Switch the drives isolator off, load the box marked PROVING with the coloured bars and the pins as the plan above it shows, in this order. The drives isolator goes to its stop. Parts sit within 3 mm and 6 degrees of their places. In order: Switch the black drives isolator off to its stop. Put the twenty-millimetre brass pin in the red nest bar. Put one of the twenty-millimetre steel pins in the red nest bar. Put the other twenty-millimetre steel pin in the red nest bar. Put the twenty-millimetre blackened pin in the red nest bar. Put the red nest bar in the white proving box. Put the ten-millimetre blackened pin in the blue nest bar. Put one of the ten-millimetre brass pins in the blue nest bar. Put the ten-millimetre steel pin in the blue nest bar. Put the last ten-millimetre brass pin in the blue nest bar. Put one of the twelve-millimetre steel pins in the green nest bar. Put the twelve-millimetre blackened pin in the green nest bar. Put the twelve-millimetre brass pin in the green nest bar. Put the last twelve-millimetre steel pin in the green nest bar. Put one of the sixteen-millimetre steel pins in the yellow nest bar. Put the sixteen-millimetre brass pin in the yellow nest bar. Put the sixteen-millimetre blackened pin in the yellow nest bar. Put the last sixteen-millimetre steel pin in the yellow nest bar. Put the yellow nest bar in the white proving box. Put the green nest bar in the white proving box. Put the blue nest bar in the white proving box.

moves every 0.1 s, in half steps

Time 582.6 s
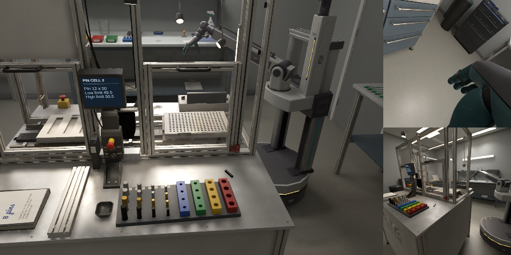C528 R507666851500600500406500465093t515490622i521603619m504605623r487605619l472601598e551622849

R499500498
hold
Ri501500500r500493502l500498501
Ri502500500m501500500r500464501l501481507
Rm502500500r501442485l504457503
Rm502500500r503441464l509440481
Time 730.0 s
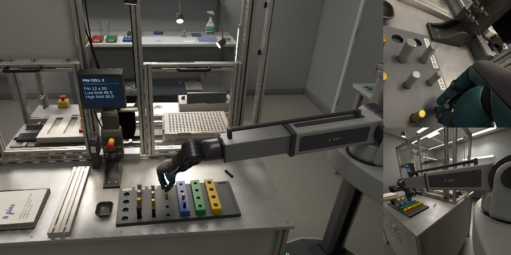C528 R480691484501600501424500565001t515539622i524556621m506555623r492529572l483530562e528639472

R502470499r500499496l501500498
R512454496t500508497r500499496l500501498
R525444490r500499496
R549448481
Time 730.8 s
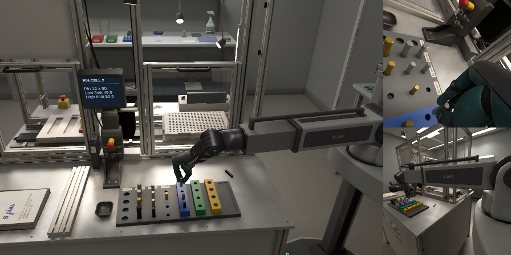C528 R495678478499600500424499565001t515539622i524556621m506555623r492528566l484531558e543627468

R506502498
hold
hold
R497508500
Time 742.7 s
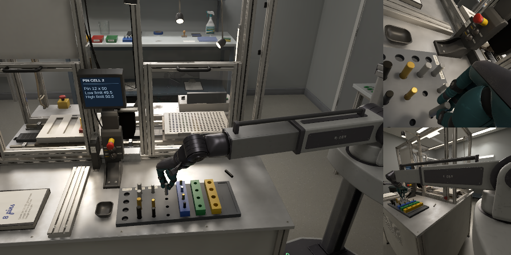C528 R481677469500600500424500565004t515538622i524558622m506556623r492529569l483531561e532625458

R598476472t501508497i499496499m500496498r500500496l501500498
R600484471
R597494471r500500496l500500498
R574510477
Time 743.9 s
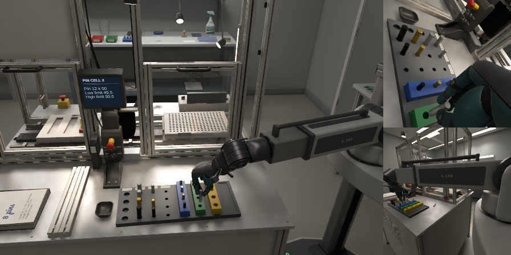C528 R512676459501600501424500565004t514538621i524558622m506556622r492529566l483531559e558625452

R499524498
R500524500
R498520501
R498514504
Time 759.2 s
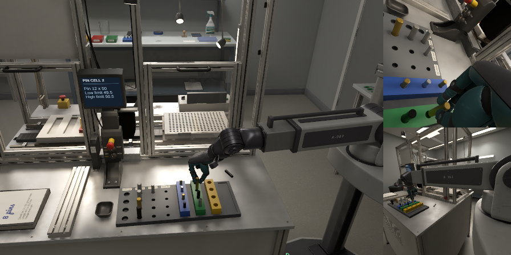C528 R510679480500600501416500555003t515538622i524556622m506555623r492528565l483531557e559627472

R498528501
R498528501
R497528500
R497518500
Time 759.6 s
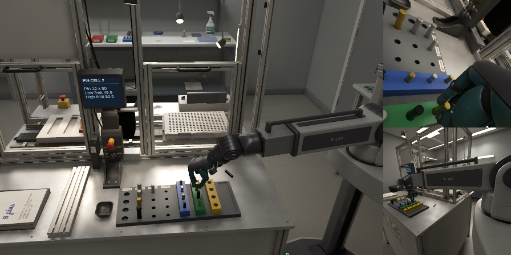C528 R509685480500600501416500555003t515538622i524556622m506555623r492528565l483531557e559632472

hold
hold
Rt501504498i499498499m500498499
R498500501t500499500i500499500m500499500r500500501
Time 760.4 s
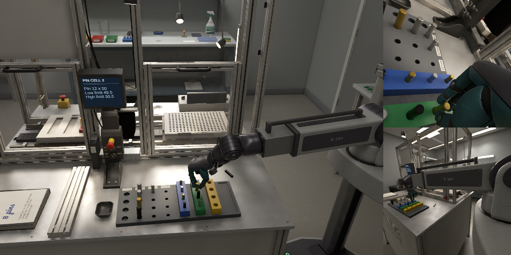C528 R510685480500600501416500555007t515535622i524558622m506557623r493528565l483531557e559633472

R497480500t500495500i500505501m500506500r499500500l500500501
R492464499t500498500i500503500m500503499r500500503l500500502
R464458503t500497500i500503501m500504500r500500503l500499505
R434462504t500500501r499502506l500501509
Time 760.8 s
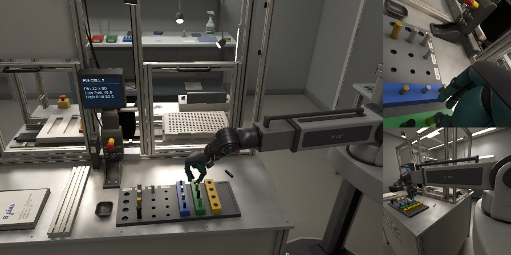C528 R504677480500600501416500555015t515532622i524562623m506562623r492528569l483530561e556627473

R413476506t500500501r499502506l499501506
R407492505t500501500r499502506l500501504
R404502505l500501502
R404510505r500501503l500501502
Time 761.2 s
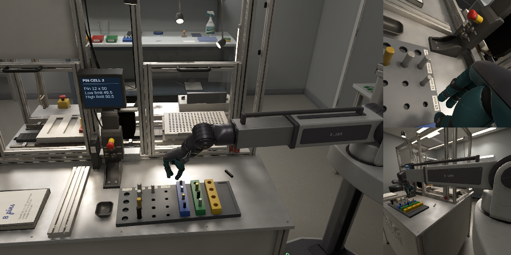C528 R484676482501600501416500555015t515533622i524563623m506563623r491531576l482532566e536625473

R407518505r500501502l500501502
R414526505l500501504
R437532504r500500501
R463532502l500500502
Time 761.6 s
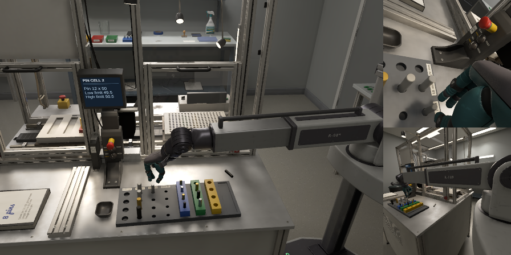C528 R468682483501600501416500555015t515533622i524563623m506563623r491532578l482533570e519629474

R486520501l500500501
R496508501l500500501
R500502500
hold
hold
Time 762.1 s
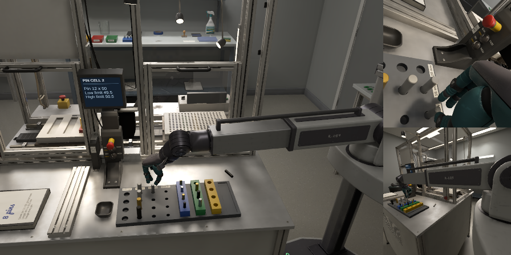C528 R468683483500600501416500555015t515533622i524563623m506563623r491532578l482532570e517631474

hold
R500512500
R500524500t500502500i500497500m500498500
R500528500t500505500i500494499m500495500
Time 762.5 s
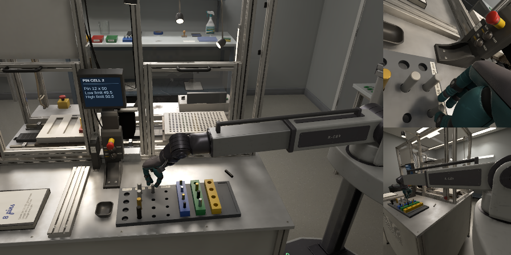C528 R468687483500600501416500555012t515534622i524561623m506562623r491532578l482532570e517634474

R498526501t500505500m500494500
R498518501t500505500i500495499m500494500
R500508500t500500499
R500502500t500505498m500498499r500500499
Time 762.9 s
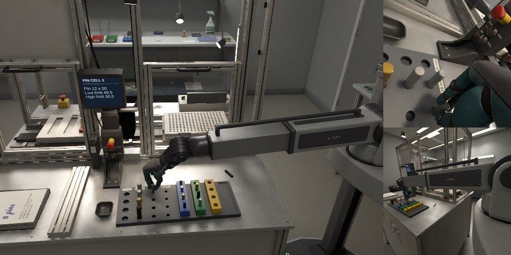C528 R468690483500600501416500555005t515536622i524556622m506556624r491532578l482532570e517637474

Rt501510496i499497499m500497498r500499496l501499497
Rl502499496
Rt501510497i498495499m500496498r500499496
Rt501509497m500495498r500499496l502499496
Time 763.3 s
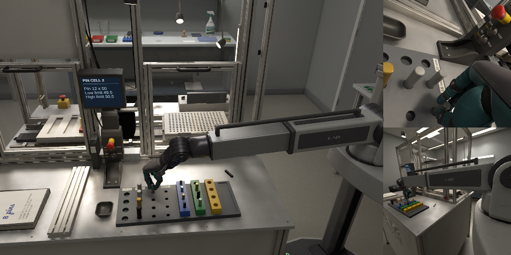C528 R468690483500600501416500555003t515538622i524557622m506557623r492531575l483531566e517637474

Ri498494498r500499496l501499496
R498498501r500499496l501499496
R500486500r500499496l501499496
R503468500r500499496
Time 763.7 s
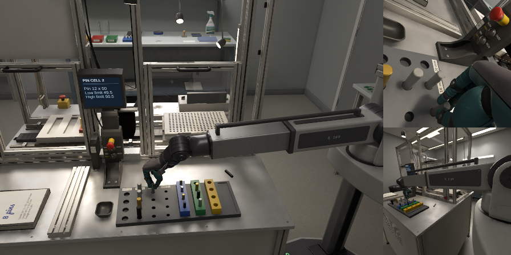C528 R468689483500600501416500555003t515538622i524557622m507556623r492529571l484530561e517636474

R521454504r500499496l500500498
R545446508r500499496
R570450513
R583458518m499495498r500500496l500501499
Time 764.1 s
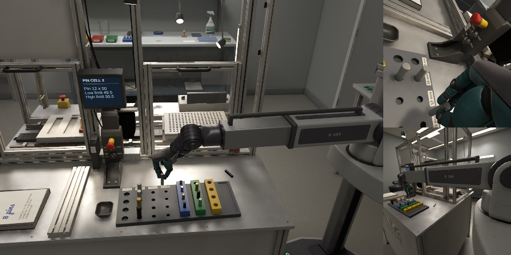C528 R477678485500600501416500555003t515538622i524557622m507556623r492528567l483530559e527627475

R592466519
R595476519
R596484521
R592492519i499495499m500496498r500501497l501500500
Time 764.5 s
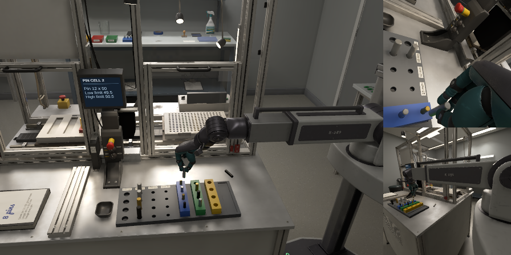C528 R500672489499600500416499555003t515538622i523557622m506556623r492528565l483531557e547622479

R571508515
R543522509
R519518505
hold
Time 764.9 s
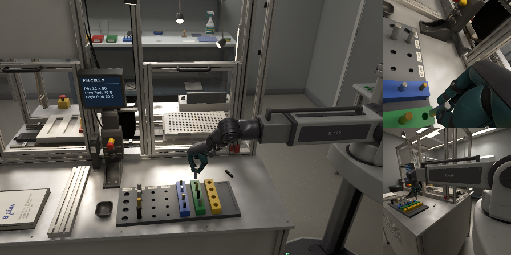C528 R509675490500600501416500555003t515538622i524557622m506556623r492529564l483531556e559624481

hold
hold
hold
R497518500
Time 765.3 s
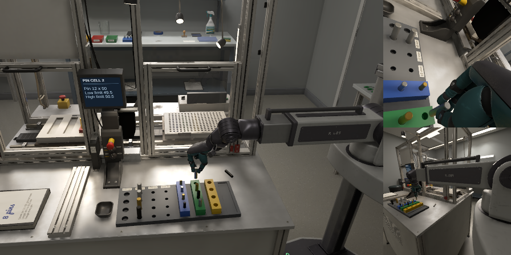C528 R509675490500600501416500555003t515538622i524557622m506556623r492529564l483531556e558624481

R497534500
R497536500
R499530498
R499528498
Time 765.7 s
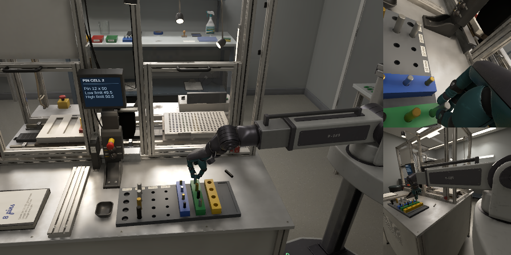C528 R508682490500600501416500555003t515538622i524557622m506556623r492529564l483531556e558630481

R498528501
R498516501
hold
R500502500
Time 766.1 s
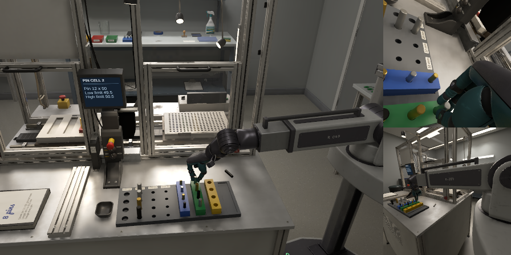C528 R508685490500600501416500555003t515538622i524557622m506556623r492529564l483531556e558633481

hold
Rt500506498i500496499m500497499r500500499
Rt500502500i500499500m500499500
R497500500t500499500i500501500m500501500r499500500l499500500
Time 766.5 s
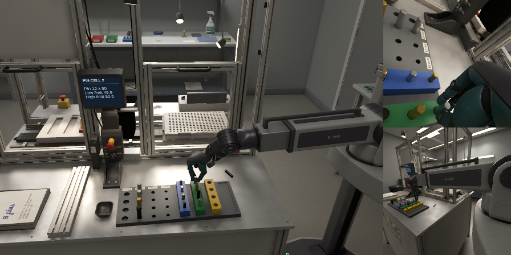C528 R508685490500600501416500555004t515537622i524557622m506556623r493529564l483531556e558633481

Rr499500500l499500500
R498500501t500499499i499501500r500500499l501500500
Ri500501501m500501500r501500500l501500500
R498494501t500497500i500503501m500504500
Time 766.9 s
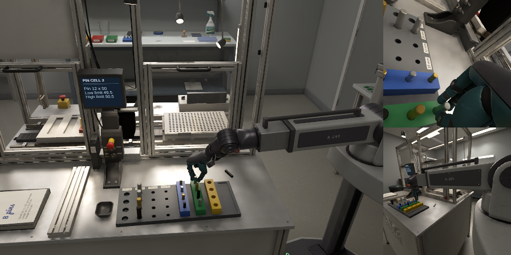C528 R508685490500600501416500555007t515536622i524559622m506558623r493529564l483531556e558633481

R497478500t500494500i500507501m500508500r500500503l500500502
R492462496t500499500i500502500m500503499r499500503l500500509
R463456486t500497500i500503500m500503500r499501509l500500507
R433462474i500502500m500502500l500501509
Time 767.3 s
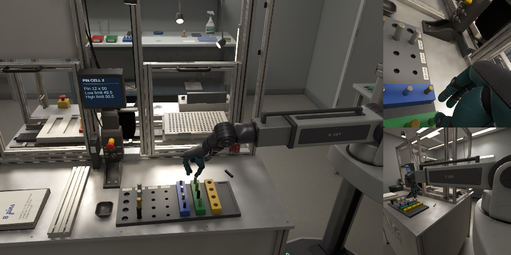C528 R503677488500600501416500555016t515532622i524563623m506563623r492529571l482530563e555627480

R414474466r499501504
R408486466r499501503l500501505
R408494466r500501503l500502504
R408498466r500501503l500501502
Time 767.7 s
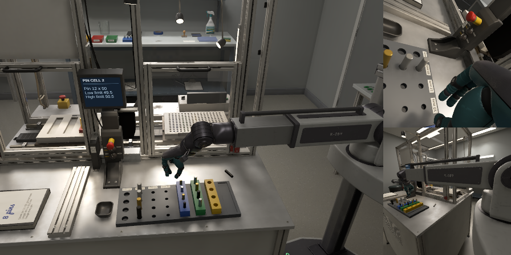C528 R484674481501600501416500555019t515531622i524565623m506565623r491531577l482532569e535624473

R407502464l500501502
R407506464
R410514464
R415520468
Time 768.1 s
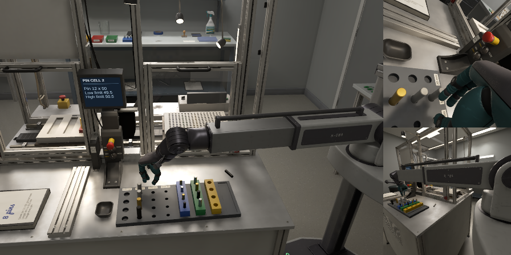C528 R464676474501600501416500555019t515530622i524565623m506565623r491531578l482532570e515625466

R437526476
R462530487
R483520495
hold
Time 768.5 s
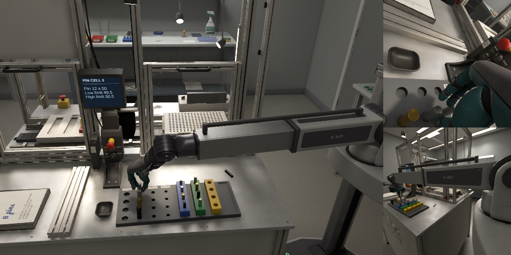C528 R456681471501600501416500555019t515530622i524565623m506565623r491531578l482532570e506629463

R500500500
hold
R500502500
R500512500
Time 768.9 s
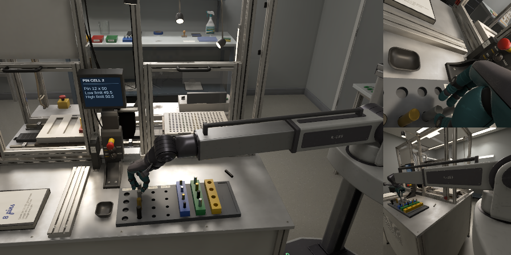C528 R456681471500600501416500555019t515530622i524565623m506565623r491531578l482532570e506630463

R498524501t500501500i500499500m500498500
R498530501t500505500i500496500m500495500
R500528500
R500516500t500504500i500496499m500495500
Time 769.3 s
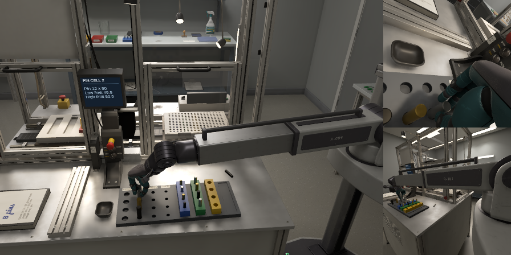C528 R456687471500600501416500555011t515534622i524561623m506561623r491531578l482532570e506634463

R500506500t500504500i500496499m500495500
Rt500499500m501500500
Rt501503499i500502501m500499499r500500499
R498502501t501508497i499501500m500497498r500499497l501500499
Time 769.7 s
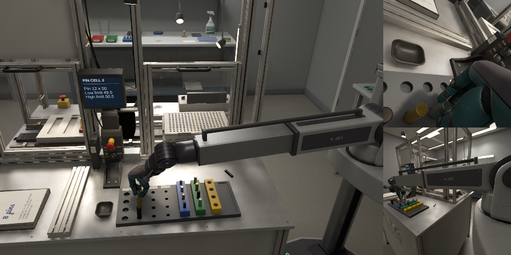C528 R456688471500600501416500555010t515535622i524561623m506560623r491531578l482532570e506635463

Rt501512495i499498499m499494497r500499496l501499496
Ri499495499r500499496l502499496
R500500500t501509497m500494498r500499496l502499496
R500496500r500499496l502500496
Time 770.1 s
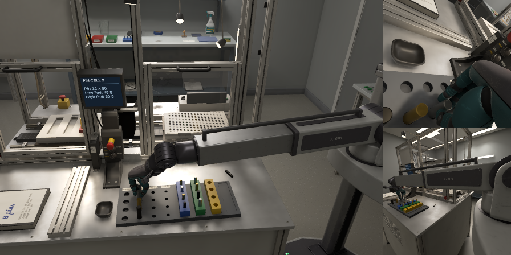C528 R456688471500600501416500555008t516537621i523561623m506559622r492530574l483531565e506635463

R500482500t500509497r500499496l501499496
R504464499r500499496l501499496
R526446497r500499496l500500496
R553438493r500499496
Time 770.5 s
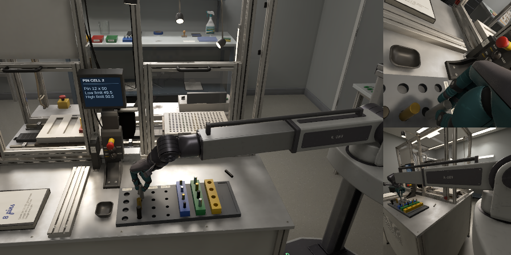C528 R458681471500600501416500555008t515536621i523560622m506559623r492529570l484530560e508629463

R579446490r500499496
R597460489r500500496l500501498
R602470487
R604476486
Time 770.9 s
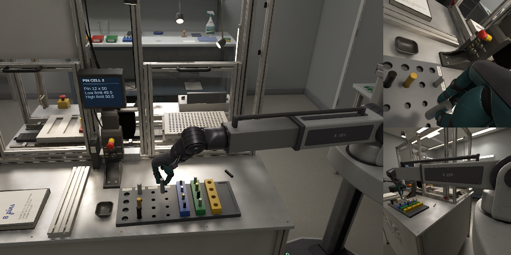C528 R481670467499600501416499555008t515536621i523560622m506559623r492529566l483531557e528621461

R607484486r500500497
R608488485
R608490488
R607494486
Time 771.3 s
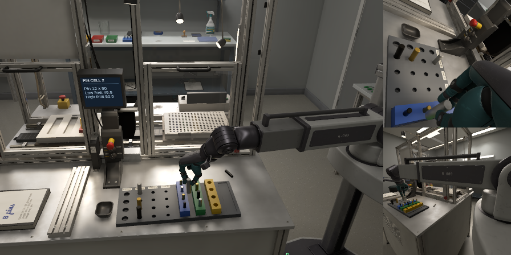C528 R504668464499600501416499555008t515536621i523560622m506559623r492528564l483531556e551619459

R607500486
R602508487
R581518489
R553526493
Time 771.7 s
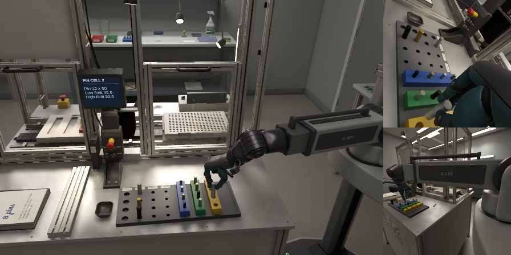C528 R524670461499600501416499555008t515536621i523560622m506559623r492528564l483531556e571620457

R526518497
hold
hold
R498500501499500498500
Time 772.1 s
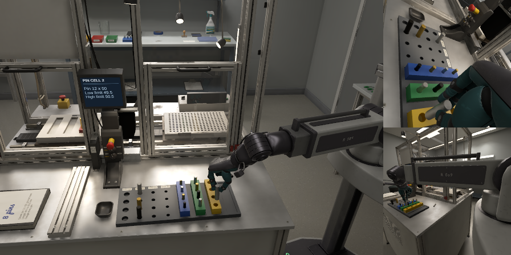C528 R526672461500600501416500555008t515536621i523560622m506559623r492528564l483531556e575622457

R498500501
hold
Rt499509497m499494497
hold
R498508501
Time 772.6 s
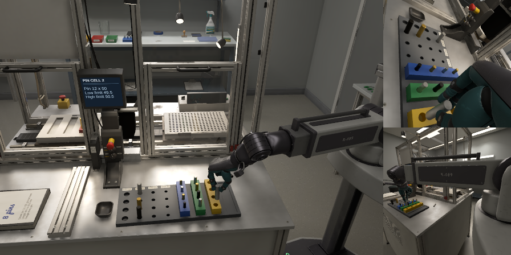C528 R526672461500600500416500555008t515536621i523560622m506558623r492528564l483531556e574622457

R496520501
R496530501
R497530503
R497526503
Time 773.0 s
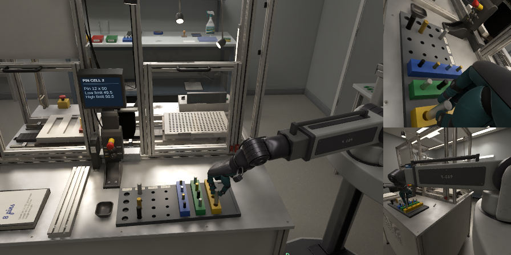C528 R526676461500600500416500555008t514536621i523560622m506558622r492528564l483531556e574626457

R498524501
R500522500
R500526500i500497499m500496499
R500522500m500499500
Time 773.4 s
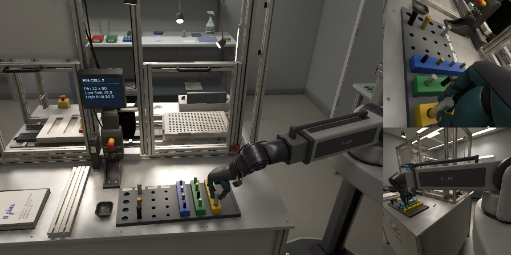C528 R526682461500600500416500555006t513537621i524561623m505554621r492528564l483531556e574630457

Rt502510497i499494499m501500501
Rt503509497i498492498
R498504501t503508498m500497499
hold
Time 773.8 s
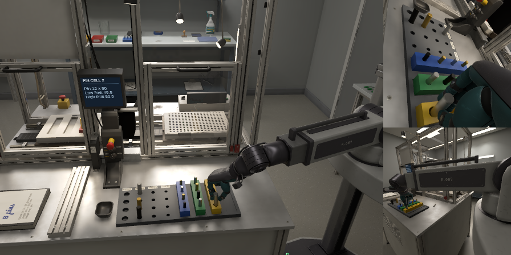C528 R526683461500600500416500555004t512538621i524562623m506554621r492528564l483531556e574631457

R498500501498500501500
R500494503495500504500t504508497
R502490506486500508500
R505490509476500514500t505510497i499491498
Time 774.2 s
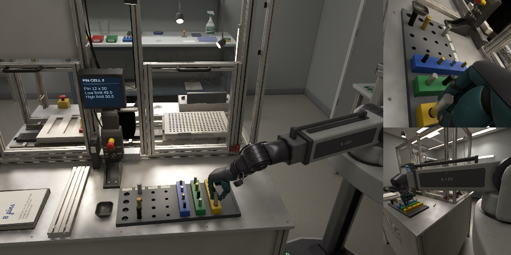C528 R526682461497600496416500555004t513538621i524561623m506552621r492528564l483531556e576630460

R503494507478500515500
hold
R498498501497500503500
hold
